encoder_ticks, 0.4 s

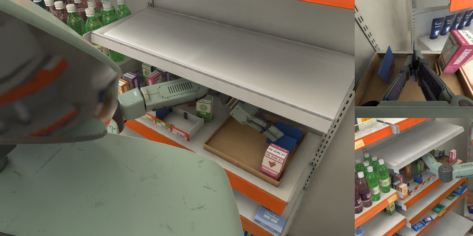R joints -32 87 91 88 31 61 76, 687 -323 835, -37 -83 -42, -91 41 0, 2. Torso joints 547. Base. Camera 70 -172 1417, 72 19 -67, 22 -97 -4
1685,3039,3082,3053,2404,2739,2914,2,547,0,0,2048

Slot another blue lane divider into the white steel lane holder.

1677,3050,3073,3062,2400,2738,2901,0,547,0,0,2048
